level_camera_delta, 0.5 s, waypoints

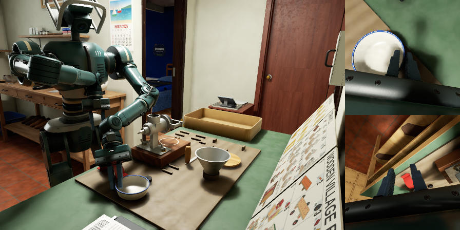R -310 324 940, 15 93 -33, 90 0 43, 33. L -163 409 634, 22 72 -65, -97 23 -8, 13. Base. Camera 450, 1 27 96, 100 -3 0

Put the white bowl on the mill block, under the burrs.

R500500500500500500500 L500495500500500500487 B500500500
